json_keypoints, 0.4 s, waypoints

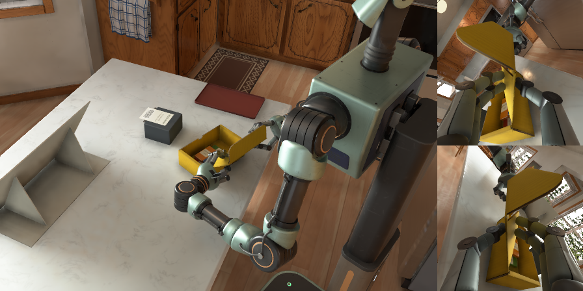R 381 -26 1054, 25 95 -16, 63 -4 78, 13, tips 0 -14 145, 12 17 145, -12 14 146. L 389 117 1054, 16 -97 -16, -63 3 -78, 13, tips 0 14 145, 12 -17 145, -12 -15 146. Base. Camera -248 947 2073, 47 -57 -67, -75 -66 4
{"right": {"points": [350.9, -140.5, 1072.9, 370.9, -25.3, 1041.2, 391.2, -26.5, 1066.6], "thumb": [0.0, -14.0, 144.5], "index": [11.5, 16.7, 144.7], "middle": [-11.5, 14.4, 145.8]}, "left": {"points": [370.7, 233.8, 1073.2, 379.0, 117.4, 1040.8, 399.7, 116.4, 1066.5], "thumb": [0.0, 14.4, 145.1], "index": [11.5, -17.0, 145.5], "middle": [-11.5, -14.6, 146.3]}, "base": [0.0, 0.0, 0.000]}

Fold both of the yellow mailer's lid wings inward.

{"right": {"points": [353.0, -166.2, 1076.3, 360.9, -50.4, 1029.5, 405.5, -52.9, 1085.2], "thumb": [0.0, -32.8, 145.2], "index": [11.5, 40.5, 146.4], "middle": [-11.5, 29.0, 146.0]}, "left": {"points": [375.1, 259.9, 1077.0, 371.2, 144.0, 1029.5, 416.3, 141.9, 1085.6], "thumb": [0.0, 33.3, 144.6], "index": [11.5, -40.7, 145.9], "middle": [-11.5, -29.2, 146.3]}, "base": [0.1, 0.1, -0.001]}
